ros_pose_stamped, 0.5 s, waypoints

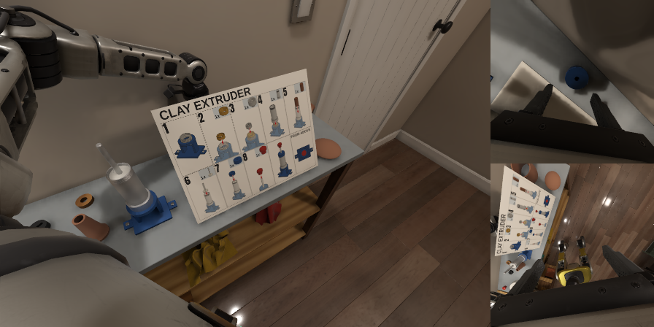R 395 -82 538, 0 0 -100, 0 -100 0, 110. L 505 358 84, 0 1 -100, 99 -10 0, 72. Base. Head 24 49. Camera 111 32 503, 60 27 -75, 41 -91 0
right_pose: {position: {x: 0.3950, y: -0.0824, z: 0.5380}, orientation: {x: -1.000, y: 0.000, z: 0.000, w: 0.000}}
right_gripper: {position: 0.1100}
left_pose: {position: {x: 0.5054, y: 0.3579, z: 0.0842}, orientation: {x: -0.743, y: -0.669, z: -0.002, w: 0.002}}
left_gripper: {position: 0.0717}
base: {forward: 0.0000, left: 0.0000, turn_left: 0.000}
head: {pan: 0.426, tilt: 0.849}

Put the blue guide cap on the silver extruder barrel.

right_pose: {position: {x: 0.3950, y: -0.0825, z: 0.5379}, orientation: {x: -1.000, y: 0.000, z: 0.000, w: 0.000}}
left_pose: {position: {x: 0.5123, y: 0.3666, z: 0.0406}, orientation: {x: -0.854, y: -0.521, z: -0.002, w: 0.003}}
